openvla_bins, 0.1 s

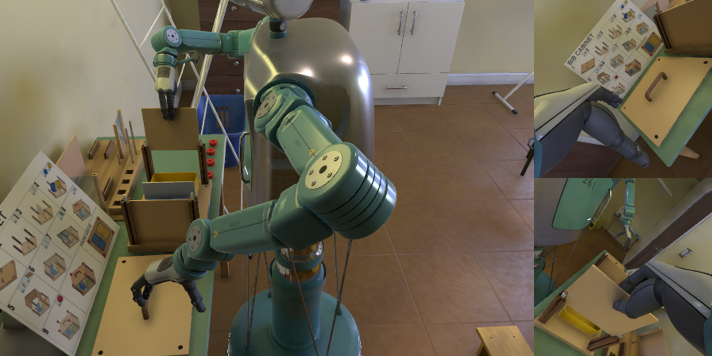R -280 -180 1302, 0 91 42, -1 42 -91, 0, tips 15 38 124, 23 52 125, 7 52 125. L -186 242 885, 1 82 57, 97 12 -19, 96, tips 15 12 123, 21 -106 124, 4 -106 125. Base. Camera 1597, -1 -82 -57

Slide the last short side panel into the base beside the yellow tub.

128 128 128 128 128 128 0 128 128 128 128 128 128 128 128 128 128 128 128 128 128 128 255 128 128 128 128 128 128 128 128 128 128 128 128
